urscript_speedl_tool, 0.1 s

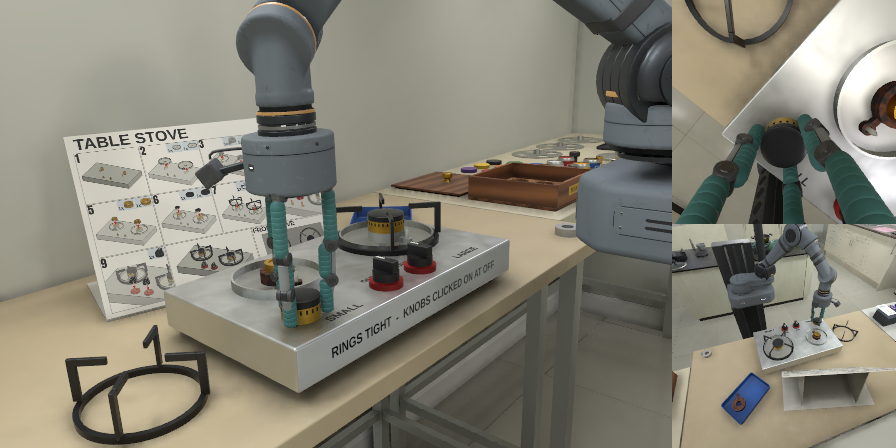R -55 267 617, 0 100 0, -67 0 75, 46. Camera 356, -1 27 96, 100 5 0

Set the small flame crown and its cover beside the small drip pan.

speedl(in_tool([-0.002, 0.002, 0.012, 0.00, 0.00, 0.00]), a=5)
rq_move(139)
